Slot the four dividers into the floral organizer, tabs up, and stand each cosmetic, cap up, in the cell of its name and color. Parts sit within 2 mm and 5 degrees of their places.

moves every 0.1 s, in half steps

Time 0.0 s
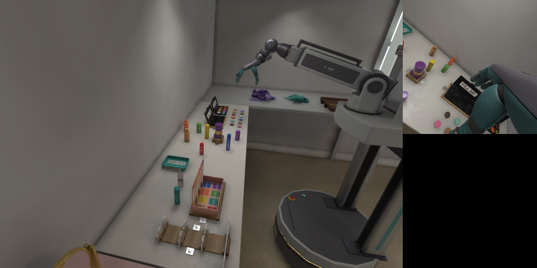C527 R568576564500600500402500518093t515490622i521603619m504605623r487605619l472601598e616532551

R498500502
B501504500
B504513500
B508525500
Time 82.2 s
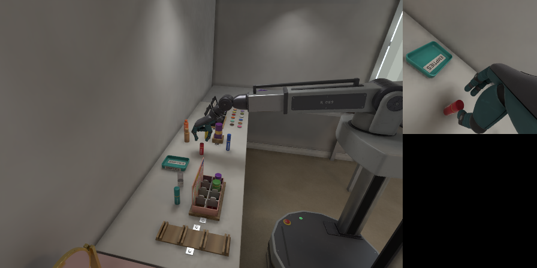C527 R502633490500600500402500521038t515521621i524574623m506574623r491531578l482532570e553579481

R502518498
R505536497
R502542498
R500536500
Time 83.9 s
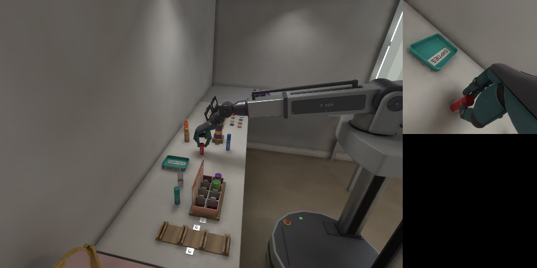C527 R502642490500600500402500521019t515530622i524563623m506564623r492531578l481532571e554586481

Rm500498500r500499497l501500497
R500490500t500504499i500498499r500499496
R500478500r500499496l501500497
R500474502m500498499
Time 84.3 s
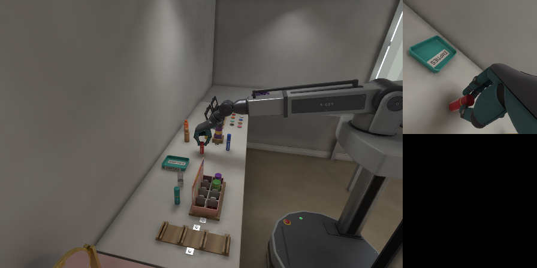C527 R502639489500600500402500521017t515531622i524563622m507563623r492530575l482532567e554584481

R498476502
R498486502r500500498
R500494500
hold
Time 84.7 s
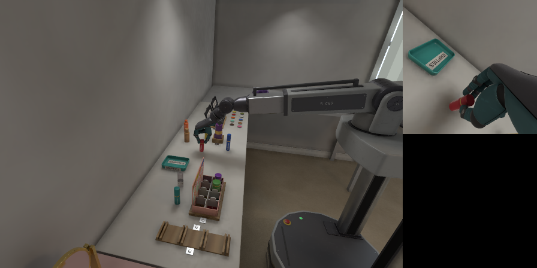C527 R502636489500600500402500521017t515531622i524563622m507563623r492530573l482532566e554581481

hold
R507484479
R517466453
R525460426
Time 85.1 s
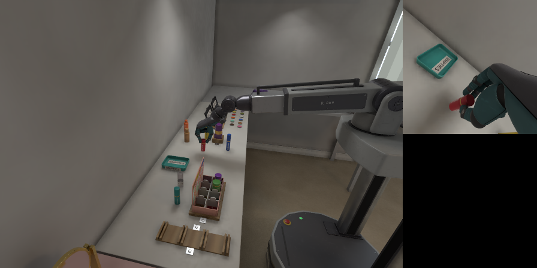C527 R505632483500600500402500522017t515531622i524563622m507563623r492530573l482532566e556578477

R528464412
R526468403
R523468399
R519472398500498498500
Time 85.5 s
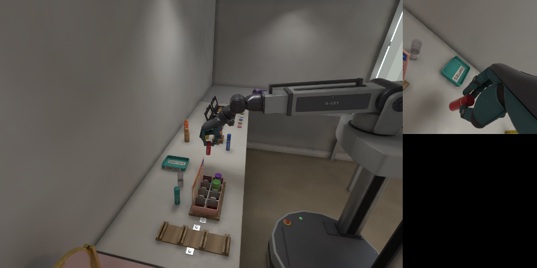C527 R511625462500600501402500522017t515531622i524563622m507563623r492530573l482532566e563572460

R517474397
R511474398500500500500
R505476397500500500500
R501482396
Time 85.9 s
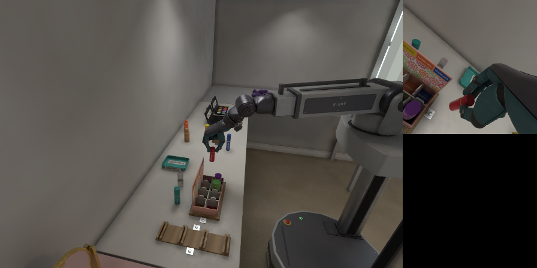C527 R513620440500600502402500521017t515531622i524563622m507563623r492530573l482532566e566568442

R498488393500500498500
R494492394
R492498393
R490504393500500500500
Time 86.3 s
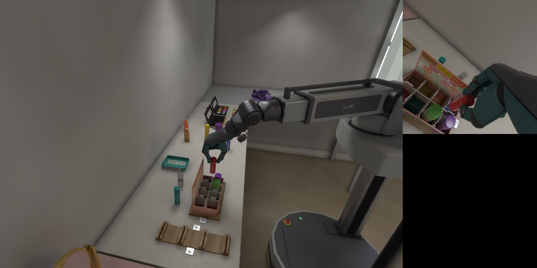C527 R513618418501600503402500522017t515531622i524563622m507563623r492530573l482532566e565566423

R490512393502500498500
R491520397
R492528402502498498500
R494534421
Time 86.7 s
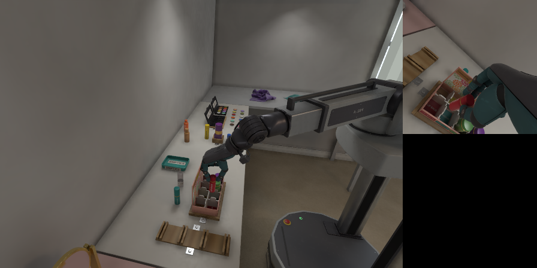C527 R511623396501600505402500521017t515531622i524563622m507563623r492530573l482532566e562569403

R496536444502500498500
R498526473
hold
R500500502
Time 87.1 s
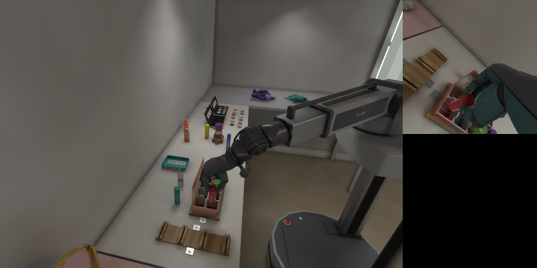C527 R511627391502600506402501522017t515531622i524563622m507563623r492530573l482532566e560574396

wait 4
R499500504
hold
hold
Rt501504499
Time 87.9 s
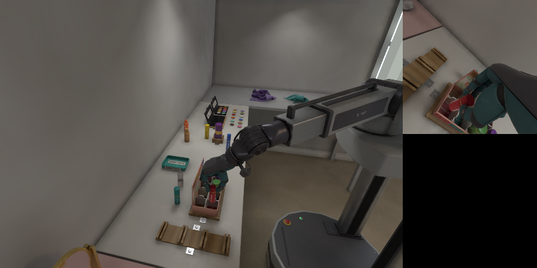C527 R511627391502600506402501521017t515531622i524563622m507563623r492530573l482532566e561574396

hold
R499506504
R499522504
R499536504
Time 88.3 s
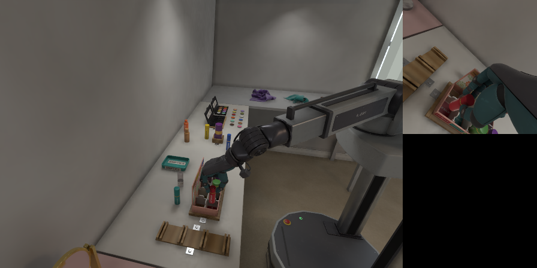C527 R511629391502600506402501522017t515531622i524563622m507563623r492530573l482532566e561575396

R500546502
R500544502
R500536502
R500522502
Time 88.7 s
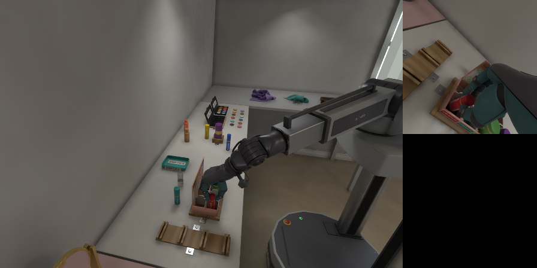C527 R511638391502600506402501522017t515531622i524563622m507563623r492530573l482532566e560583396

hold
R500502502t500502499i500499500
Rt500501500i500501500m500501500r500501500
Rt500499500r500500501
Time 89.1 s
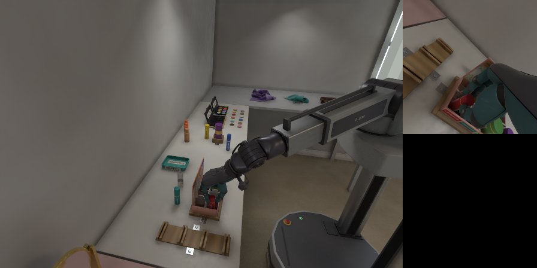C527 R511640391502600506402501522017t515531622i524563622m507563623r492531573l482532566e560584396

Rt500499500i500501500m500501500r500499500
Rt500498500i500501500m500501500r500499500
Ri500502500m500502500r500500499
Rt500497500i500503500m500504500
